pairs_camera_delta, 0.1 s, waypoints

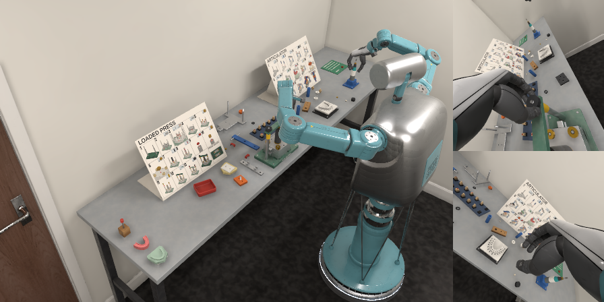R 679 -435 2207, 0 76 65, -75 -42 50, 28, tips 15 25 124, 23 69 125, 7 68 126. L 310 -194 2056, 0 76 65, -32 61 -72, 21, tips 17 -29 124, 24 -67 125, 6 -64 124. Base. Camera 1388, 0 -76 -64

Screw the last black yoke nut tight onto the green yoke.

R: position x=+0 y=+0 z=+0 grip=+1 thumb thumb_x=+0 thumb_y=+0 thumb_z=+0 index index_x=+1 index_y=+0 index_z=+0 middle middle_x=+0 middle_y=+0 middle_z=+0 | L: position x=+2 y=+0 z=-1 rotation rx=+0.0 ry=+0.6 rz=+0.6 grip=-15 thumb thumb_x=-1 thumb_y=-25 thumb_z=-9 index index_x=-2 index_y=+15 index_z=-5 middle middle_x=+0 middle_y=+8 middle_z=-4 | base forward=+0 left=+0 turn_left=+0.0
